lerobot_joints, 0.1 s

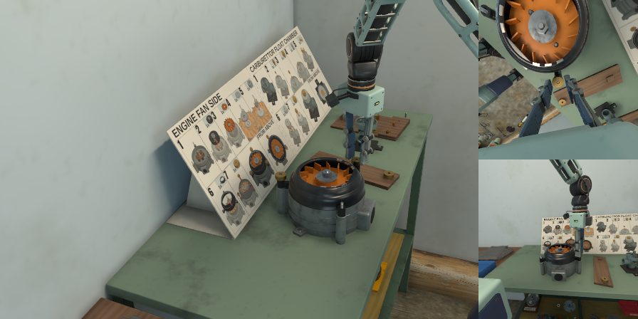R joints 3 39 -36 110 33 42 55, 426 -242 133, 0 0 -100, 92 -40 0, 32. Torso joints 412. Base. Camera 139 925 807, 41 -76 -50, -90 -44 -6
{"j1.pos": 2.8, "j2.pos": 38.5, "j3.pos": -36.2, "j4.pos": 109.8, "j5.pos": 33.1, "j6.pos": 42.3, "j7.pos": 55.1, "grip.pos": 23, "t1.pos": 412.3, "forward.pos": 0.0, "left.pos": 0.0, "turn_left.pos": 0.0}

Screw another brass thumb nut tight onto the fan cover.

{"j1.pos": 8.0, "j2.pos": 36.5, "j3.pos": -29.5, "j4.pos": 109.8, "j5.pos": 26.9, "j6.pos": 40.4, "j7.pos": 32.5, "grip.pos": 23, "t1.pos": 412.3, "forward.pos": 0.0, "left.pos": 0.1, "turn_left.pos": 0.0}
